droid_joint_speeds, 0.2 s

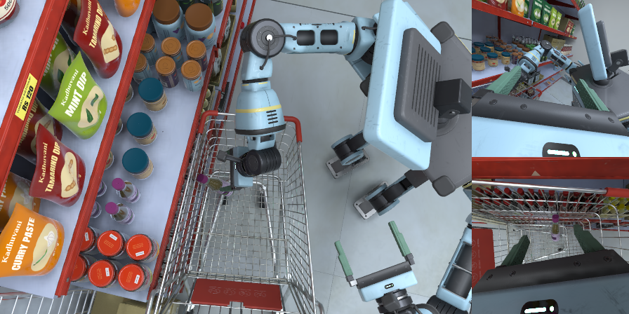R joints 142 29 -122 102 -109 74 106, 604 -211 838, 43 -30 -85, -51 -86 5, 88. L joints 102 33 -19 96 -47 81 -23, 460 141 1220, -23 -97 -7, -97 22 11, 110. Torso joints 320. Camera 737 68 2257, -13 -21 -97, -85 53 0

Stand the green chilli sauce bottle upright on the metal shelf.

[-0.46, -0.26, -0.19, -0.27, -0.30, -0.07, 0.53, 0.20, -0.04, 0.01, 0.00, 0.01, 0.00, 0.00, -0.02, 0.00, 0.010]
